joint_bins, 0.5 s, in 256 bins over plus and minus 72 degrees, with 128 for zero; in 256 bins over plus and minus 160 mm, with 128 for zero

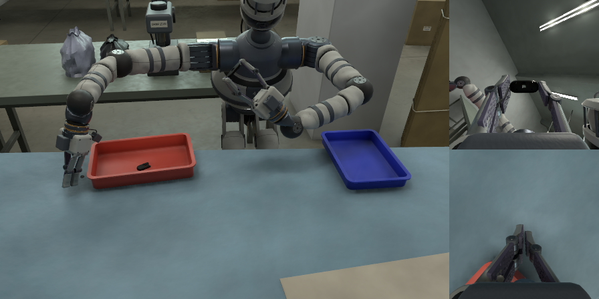R joints 135 72 67 64 -96 -69 35, 493 -620 40, 30 -27 -91, -67 -75 0, 3. L joints 111 16 81 86 -117 61 93, 422 -130 313, -12 -70 70, -39 69 62, 53. Torso joints 360. Camera 1361 -265 722, -82 9 -57, 11 99 0

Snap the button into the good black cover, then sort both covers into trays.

128 127 128 127 129 126 132 42 128 128 128 128 128 128 128 93 128
